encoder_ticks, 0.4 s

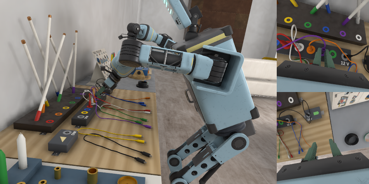R joints 144 64 -96 108 -78 99 -136, 478 -348 250, 10 1 -100, 1 -100 -1, 42. L joints 127 6 -113 92 54 -69 100, 604 -18 71, 65 0 -76, 0 -100 0, 12. Torso joints 378. Base. Camera 326 1101 421, 4 -96 -27, -99 -7 9
3691,2778,961,3274,1162,3170,497,42,3491,2117,759,3091,2657,1268,3185,12,378,0,0,2048

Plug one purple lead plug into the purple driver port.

3690,2777,960,3272,1162,3170,496,42,3476,2113,751,3085,2637,1272,3195,0,378,0,0,2048
